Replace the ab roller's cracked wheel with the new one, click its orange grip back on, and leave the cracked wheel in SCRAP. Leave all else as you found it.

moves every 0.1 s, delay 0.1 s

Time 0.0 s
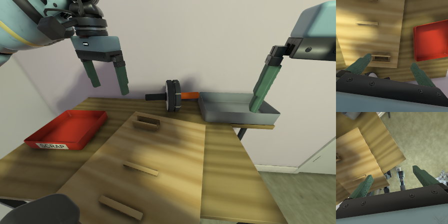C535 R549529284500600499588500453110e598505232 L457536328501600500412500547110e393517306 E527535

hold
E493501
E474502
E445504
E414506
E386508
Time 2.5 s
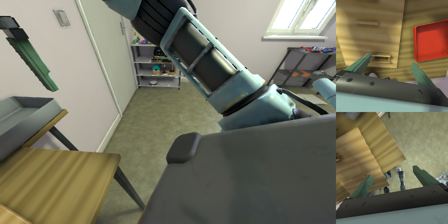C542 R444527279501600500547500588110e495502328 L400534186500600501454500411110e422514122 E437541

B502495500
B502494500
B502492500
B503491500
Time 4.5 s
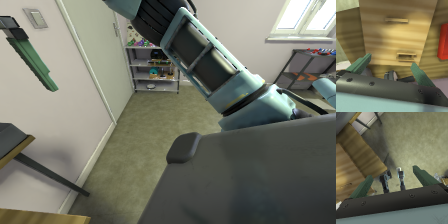C542 R444527279501600500547500588110e495502326 L400534186500600500454500411110e422514121 E437541

B509471500
B510470499
B510468499
B510467500
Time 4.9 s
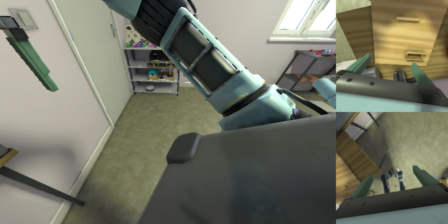C542 R444527279500600500547500589110e495502326 L400534186500600501454501411110e422515120 E437541

B511467500
B511466500
B511465499
B511464499
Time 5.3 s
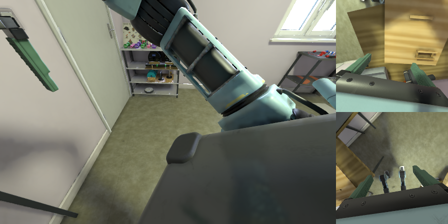C542 R444527279501600500547500588110e495502326 L400534186500600501454500411110e422514120 E437541

B511464500
B512463500
B512462500
B512461499
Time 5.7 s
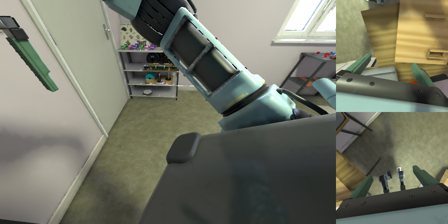C542 R444527279501600500547500589110e495502326 L400534186500600501454500411110e422515120 E437541

B512461499
B512461500
B513461500
B513461500
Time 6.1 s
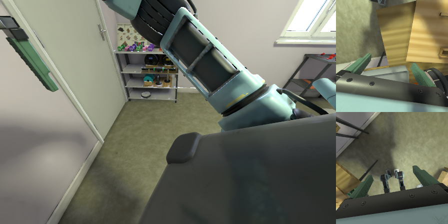C542 R444527279501600500547500588110e495502326 L400534186500600501454500411110e422514120 E437541

B513460499
B513459499
B513459499
B513459500
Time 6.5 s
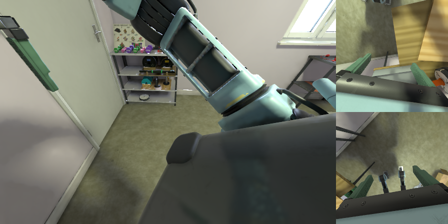C542 R444527279500600500547500589110e495502326 L400534186500600500454500411110e422514120 E437541

B513459500
B512459500
B513459499
B513459499
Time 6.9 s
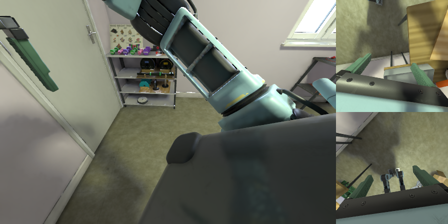C542 R444527279501600500547500588110e495502326 L400534186500600500454500411110e422514120 E437541

B513459500
B513459500
B513460499
B513460499
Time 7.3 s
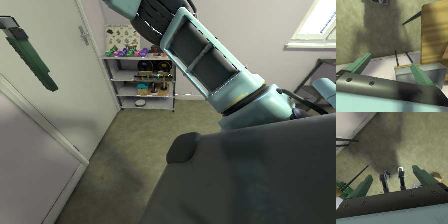C542 R444527279500600500547500588110e495502326 L400534186500600500454500411110e422514120 E437541

B512460500
B512460500
B512461499
B513461499
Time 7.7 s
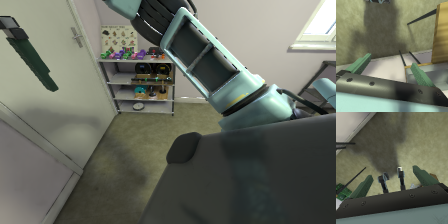C542 R444527279500600500547500589110e495502326 L400534186500600500454500411110e422515120 E437541

B513461500
B512462500
B511463500
B511463499
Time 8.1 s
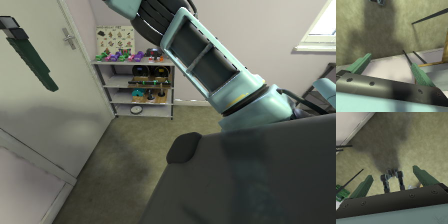C542 R444527279501600500547500588110e495502326 L400534186500600500454500411110e422514120 E437541

B512464499
B512464500
B511465500
B510466500
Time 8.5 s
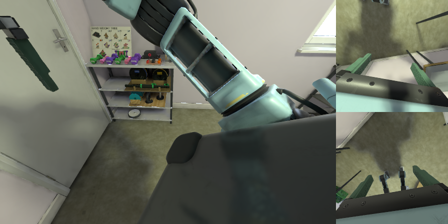C542 R444527279501600500547500588110e495502326 L400534186500600500454500411110e422514120 E437541

B510467499
B510468499
B510469500
B510469500
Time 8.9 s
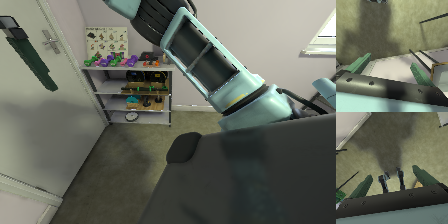C542 R444527279501600500547500588110e495502326 L400534186500600500454500411110e422514120 E437541

B510470500
B509472499
B509473500
B508474500
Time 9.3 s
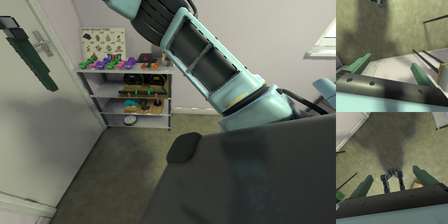C542 R444527279501600500547500588110e495502328 L400534186500600500454500411110e422514122 E437541

B508474500
B508475499
B507477500
B507479500
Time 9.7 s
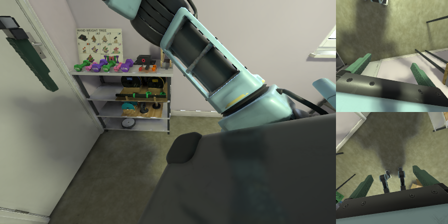C542 R444527279500600500547500589110e495502327 L400534186500600500454500411110e422514121 E437541

B506480500
B506480499
B506481500
B506483500
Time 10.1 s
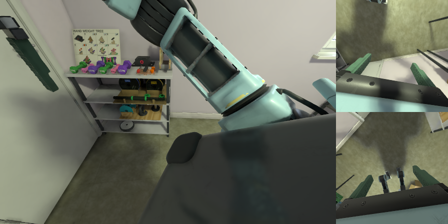C542 R444527279500600500547500588110e495502327 L400534186500600500454500411110e422514121 E437541

B505485500
B504486500
B504487500
B504489500
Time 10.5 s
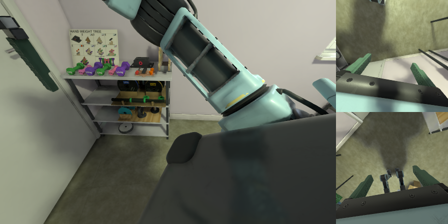C542 R444527279501600500547500588110e495502327 L400534186500600500454500411110e422514121 E437541

B503490499
B502491500
B502493500
B502494500
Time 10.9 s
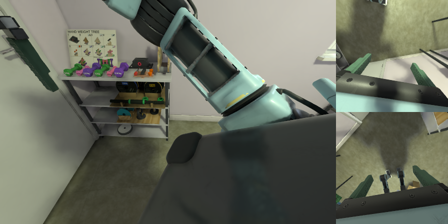C542 R444527279500600500547500588110e495502328 L400534186500600500454500411110e422514122 E437541

B502495500
hold
B500499500
hold
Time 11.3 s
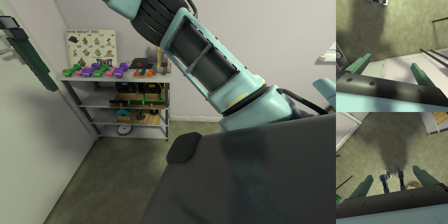C542 R444527279501600500547500588110e495502328 L400534186500600500454500411110e422514122 E437541

hold
hold
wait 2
R499504500e494512501 L500504500e499504500
R499512501e487527502 L499512501e498511501
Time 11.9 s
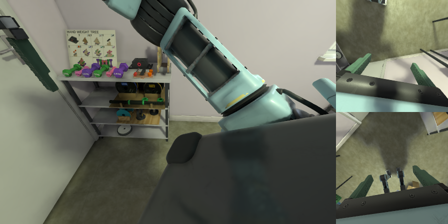C542 R444527279501600500547500588110e495502328 L400534186500600500454500411110e422514122 E437541

R497522502500500499500e485535504 L498520501e496520501
R494530503499500498500e487535505 L496528502500500499500e493526502
R492536504499500497500e490533506 L494535504499500498500e492528503
R492535504499500497500e491532505 L493535504499500497500e492528504
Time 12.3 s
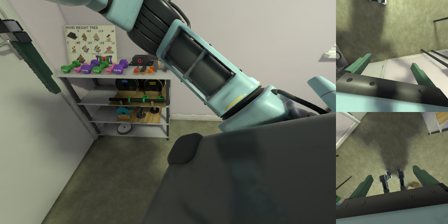C542 R445529279502600499546500589110e492508329 L401535185501600500454501411110e423515121 E437541

R493532504499500498500e492530505 L493531504499500498500e492527504
R494527503499500499500e493526504 L494526503499500499500e493524504
R494526503499500499500e493525503 L495525503499500499500e493524504
R494525503499500498500e493525503 L494525503500500498500e493524503
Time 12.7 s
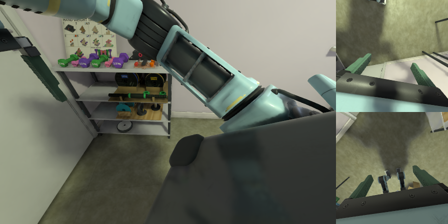C542 R445532278505600498546500589110e492512329 L402538185504600498454500411110e422517121 E437541

R495521502e494521502 L495521502e495520503
R496518502e495519502 L497518501500500499500e496518502
R498515502e496517502 L498515501e496516503
R498511501e497513501 L498511501e497513503
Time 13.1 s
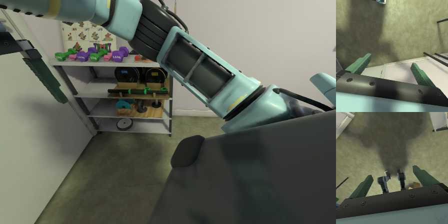C542 R446533278507600497546500589110e492512329 L402539185506600498454501411110e423517121 E437541

hold
hold
L500500500
hold
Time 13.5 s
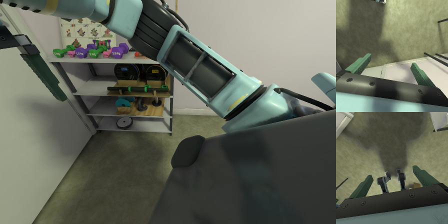C542 R446531278507600497546500589110e492511328 L403538185506600498454501411110e423515121 E437541

hold
R507503506 L497509503502498500480
R515505512 L493520506504495501500e497516496
R521506517 L489532510508491502500e496528493
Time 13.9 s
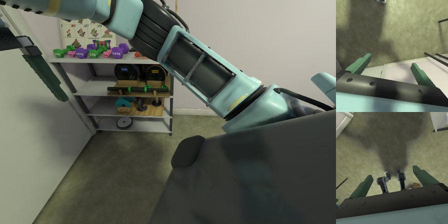C542 R448532280507600497546500589110e494512332 L401541186506600500456503410100e422519120 E437541

R524507519 L485542513511488502500e499530489
R525508520 L483547515513487502500
R525508520 L482549515513487503500
R525507520 L483550514513487503500
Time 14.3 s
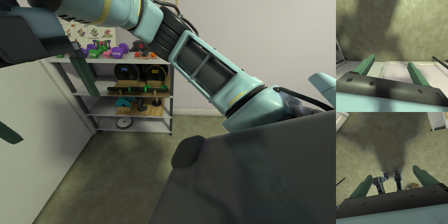C542 R457535287506600497546500589110e502515339 L396556191502599515470515406090e422528117 E437541

R526507521e527505518 L484551514513486502500
R526508521e530505518 L486552513514486503500
R525507520e530507517 L489552511514487503500
R525507520e529508515 L492553508513487503500
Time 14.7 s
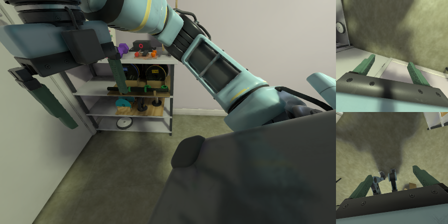C542 R470539297506600497546500589110e517519349 L388581197492593535490535407090e427540109 E437541

R526507521e531508514 L496554506513486503500
R526508521e534507513 L500554504513487503500
R525508520e534507511 L503553502512488502500
R525507520e535506509 L508553499512488502500
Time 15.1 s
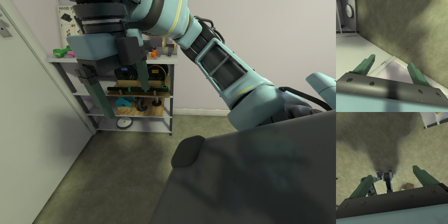C542 R480541305507600497546500589110e527521353 L387601200482586548505550413090e430545105 E437541

R525507520e534506507 L511551496511488502500
R520505516e529505505 L515545494509490502500
R514504511e520502502 L516540493508492502500
R509503507 L514532494506494501500
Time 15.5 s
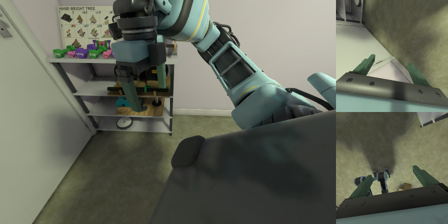C542 R490544313507600497546500589110e542524356 L391623198471577557517563424090e434551102 E437541

L509519496504496501500
R501500501 L505511497
L504508497501499500500
L504507498501498500500
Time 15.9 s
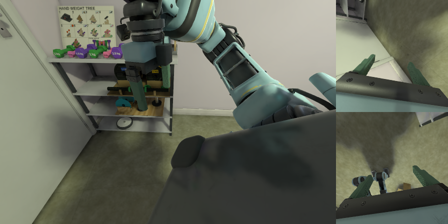C542 R493545315507600497546500589110e545524357 L396633196466572560521568430090e436555101 E437541

L504507498501498500500
L505508498502499500500
L505508498502499501500
L504507498501498501500
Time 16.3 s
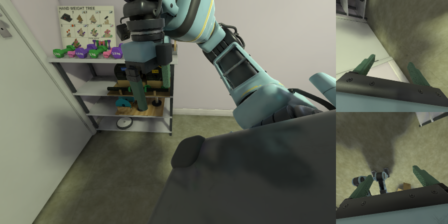C542 R493545315507600497546500589110e545524357 L398636195465571561522570432090e437556101 E437541

L505507499501499500500
L505508499502499500500
L505508497502498500500
L506509496
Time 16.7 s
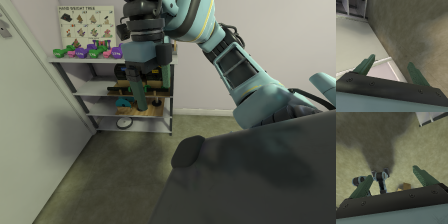C542 R493545315507600497546500589110e545524357 L400639195463569562523571434090e439560100 E437541

L506509497501498500500e518520494
L506509496502498500500e521522494
L507510494502498500500e522520494
L506510495501498501500e519516495
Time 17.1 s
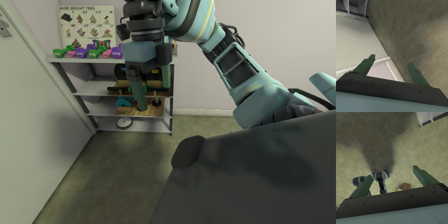C542 R493545315507600497546500589110e545524357 L403643194462568562525572436090e447568097 E437541

L506510496501498501500e518516497
L507509496502498500500e519515497
L507509496502498500500e519514497
L507510496501498501500e519515498
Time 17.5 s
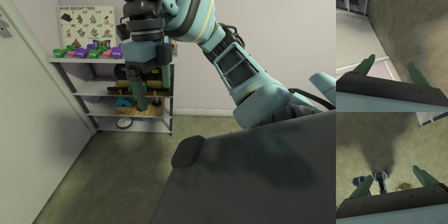C542 R493545315507600497546500589110e545524357 L405647192460567563526574438090e455575095 E437541

L513518493502497501500e533524499
L521528489504495501500e551532501
R500500500 L527535485506494501500e560533505
L530538483506493501500e562530509
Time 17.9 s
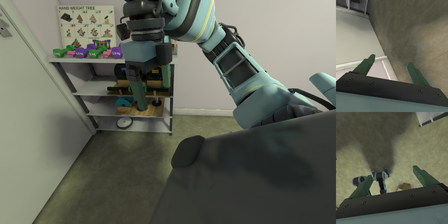C542 R493545315507600497546500589110e545524357 L411655189456564564528577442090e470584095 E437541

L531540484506493501500e558526513
L532540485506493501500
L531539485506493501500
L530538485506494501500e523510512
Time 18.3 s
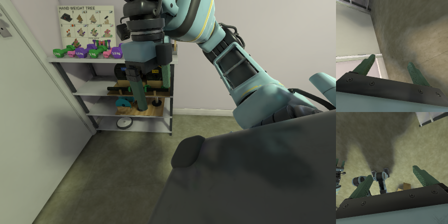C542 R493545315507600497546500589110e545524357 L424672182449557565532582453090e494595100 E437541

L525532488505495501500e508507508
L517523491503496501500e501505505
L510514495502498501500e499503503
L505506498501499500500e499501501
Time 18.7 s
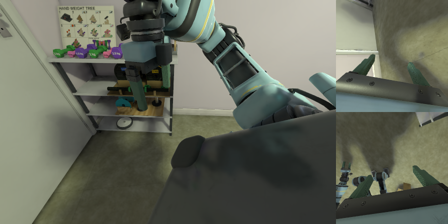C542 R493545315507600497546500589110e545524357 L435686176443551564534586462090e500599104 E437541

hold
hold
hold
B502501497
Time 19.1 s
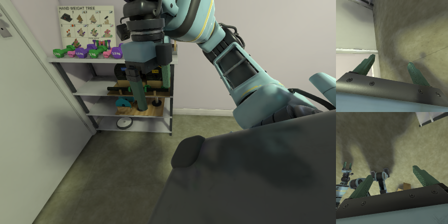C542 R493545315507600497546500589110e545524357 L436688175442550564534586463090e499600104 E437541

B507502490
B514504481
B520505473
B525507466
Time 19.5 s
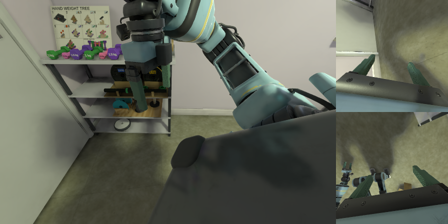C542 R492545315507600497546500589110e545524356 L436688175442550564534586463090e501600103 E437541

B530508460
B535509453
B539510446
B544510440
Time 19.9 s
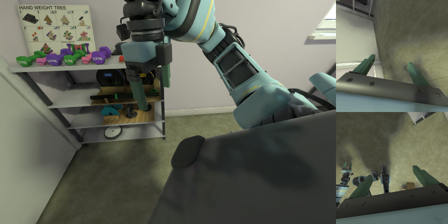C542 R493545315507600497546500589110e544524356 L436688175442550564534586463090e504599102 E437541

B548511435
B551512431
B554512427
B557512424
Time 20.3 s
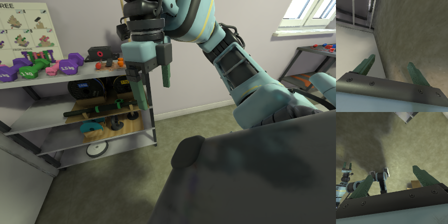C542 R493545315507600497546500589110e544524356 L436688175442550564534586463090e505600102 E437541

B559513420
B560513418
B560513418
B560513418
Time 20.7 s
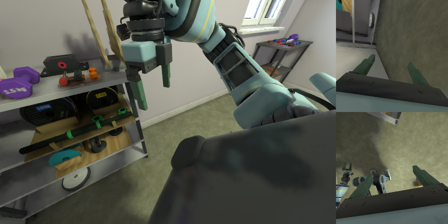C542 R493545315507600497546500589110e546524357 L436688175442550564534586463090e499599104 E437541

B560513418
B560513419
B558513422
B556513424
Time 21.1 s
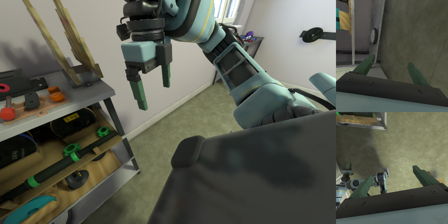C542 R493545315507600497546500589110e544524356 L436688175442550564534586463090e506599102 E437541

B553512428
B550512432
B546511437
B542510442
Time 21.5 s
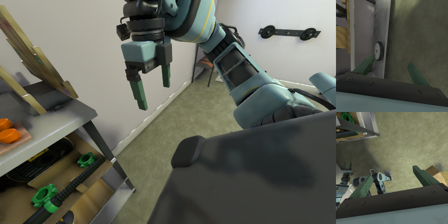C542 R493545315507600497546500589110e544524356 L436688175442550564534586463090e504599102 E437541

B538509448
B533508455
B528508462
B523507469
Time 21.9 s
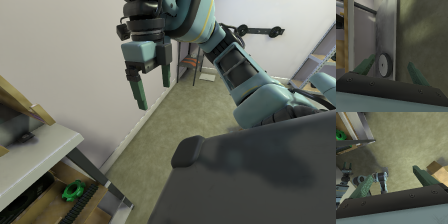C542 R493545315507600497546500589110e545524356 L436688175442550564534586463090e502599103 E437541

B517505476
B511503484
B505501492
hold
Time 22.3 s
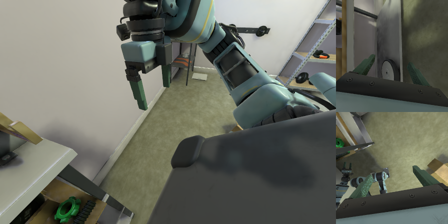C542 R493545315507600497546500589110e545524357 L436688175442550564534586463090e500599104 E437541

hold
hold
hold
L495501497501496500460
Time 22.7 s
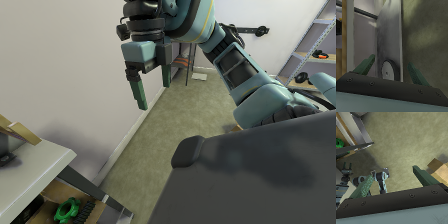C542 R493545315507600497546500589110e545524357 L436688175442550564534586463090e499599104 E437541

L489502494502492500460e503505505
L483503492504487499460e505508509
L479504489505484499500e511511514
L478505488505482499500e515513519
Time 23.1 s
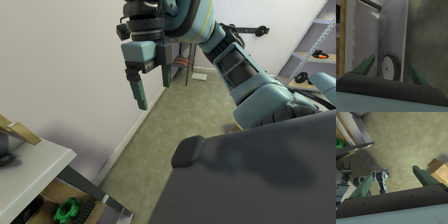C542 R493545315507600497546500589110e545524357 L429689172432548556541588474090e502603108 E437541

L477505487505482499500e514514521
L477504488505482499460e512515523
L477505488505483499460e510515524
L475506492504485500460e504516525
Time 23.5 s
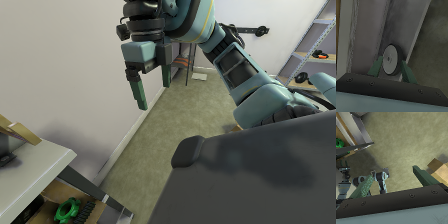C542 R493545315507600497546500589110e545524357 L420691167421545542546588491041e506607114 E437541

L473507497503488500466
L473506502502491499500
L475506504501494499500
L476506506501496500500
